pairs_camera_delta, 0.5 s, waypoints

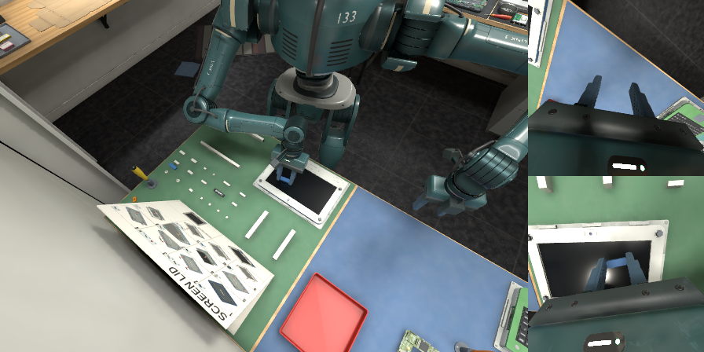R 74 9 847, -8 68 73, -90 -37 24, 35. L 438 85 648, 5 48 88, 96 24 -18, 50. Base. Camera 802, -4 -47 -88

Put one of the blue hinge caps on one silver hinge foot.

R: position x=+133 y=-5 z=-3 rotation rx=-0.2 ry=+3.6 rz=+7.0 grip=-10 | L: position x=+0 y=+0 z=+0 rotation rx=+0.0 ry=-0.1 rz=+0.0 | base forward=+0 left=+0 turn_left=+0.0
